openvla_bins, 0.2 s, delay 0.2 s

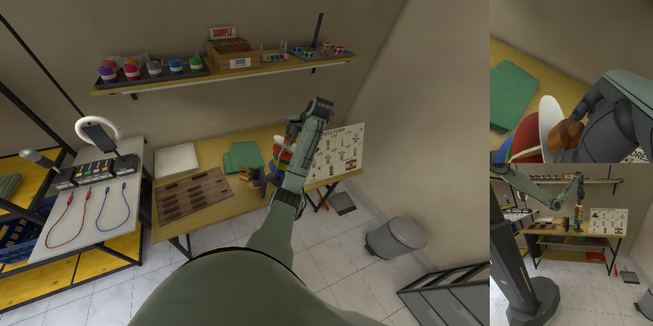R 220 -124 807, -3 65 76, -7 -76 65, 24, tips 20 26 148, 21 84 150, 8 54 76, -14 51 68. Base. Head -11 48. Camera 1663, 0 -67 -74

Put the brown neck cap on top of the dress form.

128 128 128 128 128 128 19 127 115 133 126 141 134 128 128 128 128 128 128 128 128 128 128 128
